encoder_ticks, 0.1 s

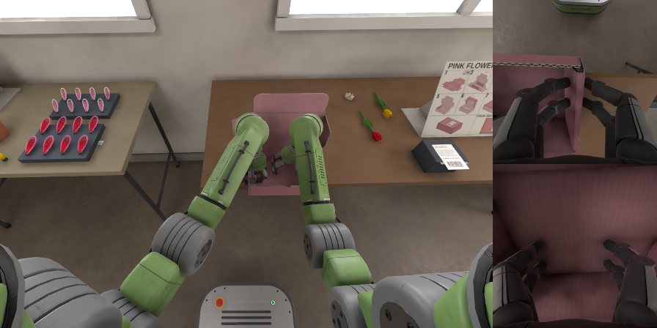R joints -3 4 39 68 47 -130 -39, 563 -168 780, 14 1 -99, 0 100 1, 92, tips 18 -56 146, 18 52 147, -18 56 147, -18 -56 147. L joints -27 -3 70 38 46 -129 -16, 502 -18 813, 5 -1 -100, -2 100 -1, 15, tips 18 18 143, 18 -13 141, -18 -13 142, -18 17 144. Torso joints 631. Base. Head 0 55. Camera 101 -2 1467, 57 0 -82, 0 -100 0
2008,2094,2489,2827,2584,571,1601,92,18,-56,146,18,52,147,-18,56,147,-18,-56,147,1739,2008,2849,2486,2570,581,1870,15,18,18,143,18,-13,141,-18,-13,142,-18,17,144,631,0,0,2048,2047,2674

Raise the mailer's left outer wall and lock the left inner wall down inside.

2005,2091,2475,2833,2566,594,1590,98,18,-57,146,18,56,147,-18,56,147,-18,-56,147,1742,2012,2820,2487,2552,604,1850,18,18,21,145,18,-18,144,-18,-17,144,-18,21,145,630,0,0,2048,2047,2674
